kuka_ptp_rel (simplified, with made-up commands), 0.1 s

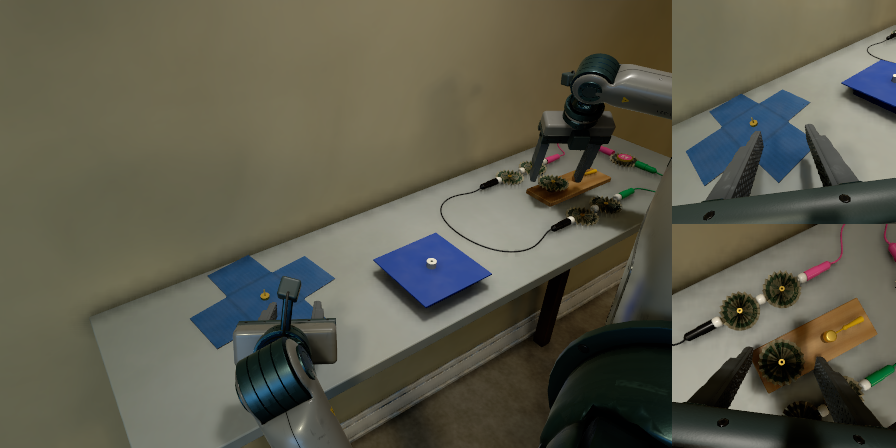R joints -45 67 45 115 -123 87 65, 371 -702 52, 18 -27 -95, -84 -54 0, 84. L joints 5 -5 -15 128 -150 81 -27, 543 -40 62, 56 -68 -47, -78 -63 0, 58. Torso joints 680. Base. Camera 109 374 640, 52 -63 -57, -78 -62 -3

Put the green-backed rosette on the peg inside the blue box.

R: PTP_REL {A1 0.04, A2 0.03, A3 -0.05, A4 -0.06, A5 0.01, A6 -0.02, A7 -0.02}
